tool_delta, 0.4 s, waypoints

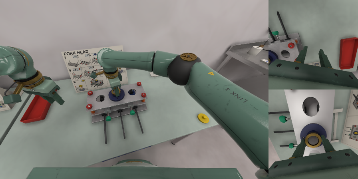R -110 406 346, 0 100 0, -41 0 91, 53. L -362 348 233, 0 100 -1, -99 0 15, 40. Base. Head 0 49. Camera 553, 0 75 66, 100 0 0

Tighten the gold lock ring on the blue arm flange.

R499501500500500497511 L500500500 B500500500
